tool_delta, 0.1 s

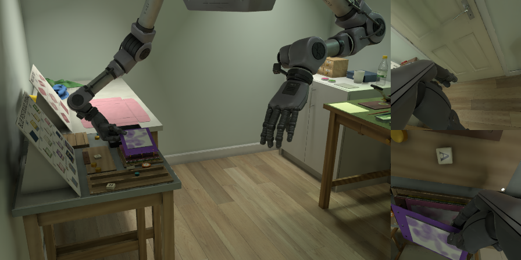R -289 522 1416, 98 13 -13, -10 98 18, 0, tips 15 40 125, 21 54 126, 5 53 126, -12 43 56, -28 40 51. L 210 329 893, 0 100 0, 63 0 78, 96, tips 15 12 123, 26 -105 124, 5 -106 125, -16 -106 122, -40 -102 103. Base. Camera 595, 0 33 94, 100 0 0

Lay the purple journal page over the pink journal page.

R506499503501500499500t503526489i499483493m500489494r500500500l500500500 L500500500 B500500500
